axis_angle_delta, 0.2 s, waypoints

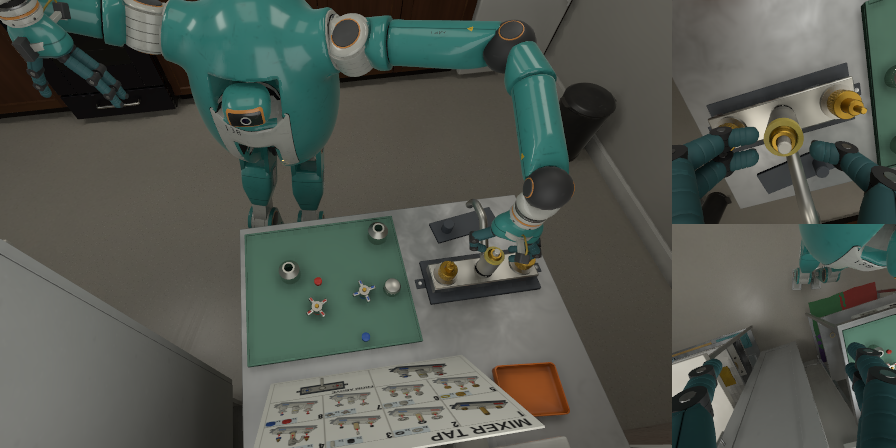R 289 -247 389, 0 0 -100, 0 100 0, 126, tips 0 -75 146, 12 74 147, -12 74 147. L 393 596 126, 2 -2 -100, -7 -100 2, 46, tips 0 32 130, 12 -31 130, -12 -31 130. Base. Camera 795 306 877, -50 -7 -86, -13 99 -1

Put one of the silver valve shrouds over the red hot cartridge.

right position: 0.0 0.0 0.0
left position: 0.0 0.0 0.3; rotation: -0.10 0.99 -0.07 0.1; gripper: 4.6; thumb: 0.0 0.0 0.0; index: 0.0 0.0 0.0; middle: 0.0 0.0 0.0
base: 0.0 0.0 0.0
